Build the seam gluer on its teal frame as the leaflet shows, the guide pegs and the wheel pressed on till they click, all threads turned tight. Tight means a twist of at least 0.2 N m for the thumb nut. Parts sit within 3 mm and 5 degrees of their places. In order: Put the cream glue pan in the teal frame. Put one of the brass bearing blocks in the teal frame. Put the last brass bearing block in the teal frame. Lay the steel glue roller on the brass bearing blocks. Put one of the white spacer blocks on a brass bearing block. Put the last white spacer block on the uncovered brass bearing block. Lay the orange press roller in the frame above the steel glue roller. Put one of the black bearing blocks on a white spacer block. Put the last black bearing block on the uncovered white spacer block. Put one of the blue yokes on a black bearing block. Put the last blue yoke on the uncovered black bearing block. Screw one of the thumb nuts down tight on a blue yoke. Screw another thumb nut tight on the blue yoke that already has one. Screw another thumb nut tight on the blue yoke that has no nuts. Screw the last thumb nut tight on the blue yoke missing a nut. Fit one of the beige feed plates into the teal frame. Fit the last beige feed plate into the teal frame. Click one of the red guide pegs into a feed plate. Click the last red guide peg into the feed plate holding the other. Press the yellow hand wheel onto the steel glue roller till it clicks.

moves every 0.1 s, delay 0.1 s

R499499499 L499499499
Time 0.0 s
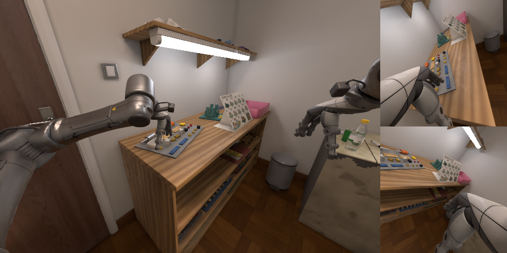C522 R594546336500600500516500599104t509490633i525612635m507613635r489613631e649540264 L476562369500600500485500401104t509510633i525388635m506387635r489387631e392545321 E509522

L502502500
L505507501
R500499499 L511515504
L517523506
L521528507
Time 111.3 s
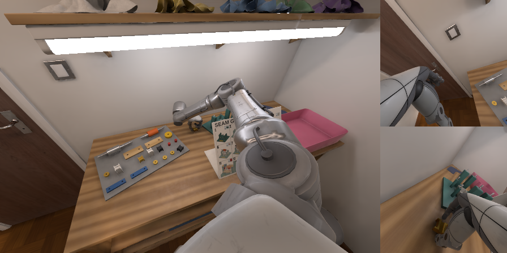C541 R513657426503600501593497536024t514522634i517579636m507547580r489544571e549561370 L376552305500600500570500428104t509510633i525388635m506387635r489387631e361536210 E456541

R501483497
R501479495
R501480494
R501487495
hold
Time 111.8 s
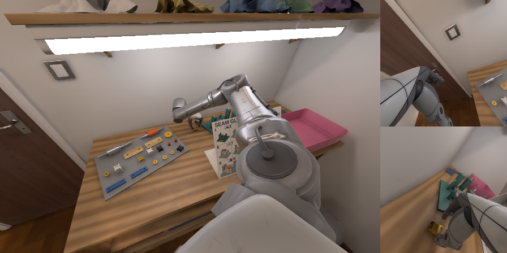C541 R513649425503600501593497536024t514522634i517579636m507547580r489544571e552556370 L376552305500600500570500428104t509510633i525388635m506387635r489387631e361536210 E456541

hold
hold
Rt500499500i500502500m500500501
Rt499493501i501510501m499501510r500499506
Rt497481502i501522501m498513535r499501526
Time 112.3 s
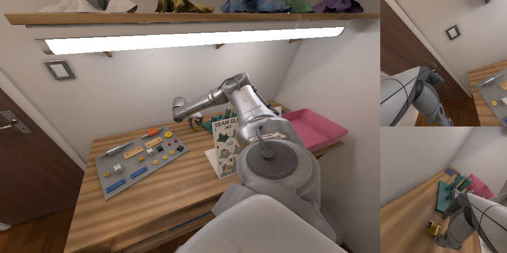C541 R513649425503600501593497536025t514522634i517580636m507547581r489544571e552556370 L376552305500600500570500428104t509510633i525388635m506387635r489387631e361536210 E456541

Rt496473500i504527500m497542550r498529554
Rt496476497i504521498m499556541r498559552
Rt498486497i507512498m501549519r500559530
Rm502527503r501541506
Ri503503499m502512499r501519499
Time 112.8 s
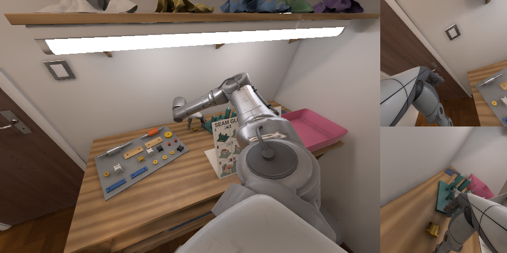C541 R513649425503600501593497536097t509492633i522609636m505601636r487594633e552556370 L376552305500600500570500428104t509510633i525388635m506387635r489387631e361536210 E456541

hold
R501497497t501506501i500496501m500496500r500495499
R502496495t502510501i500492501m500491500r500489499
R503495493t502512500i500490500m500489500r500489500
R503495492t502511500i500490500m500489500r500491500
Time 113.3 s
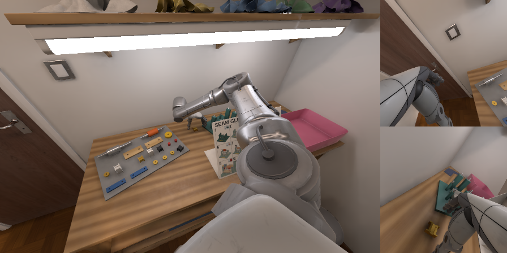C541 R514648424503600501593497536091t510498634i525606636m506605635r488603631e554555370 L376552305500600500570500428104t509510633i525388635m506387635r489387631e361536210 E456541

R502496493t502510500i500490500m500489500r500491500
Rt502510500i500490500m500489500r500490500
Rt502511500i500489500m500489500r500490500
Rt502511500i500490500m500489500r500489500
Rt502510500i500490500m500489500r500489500
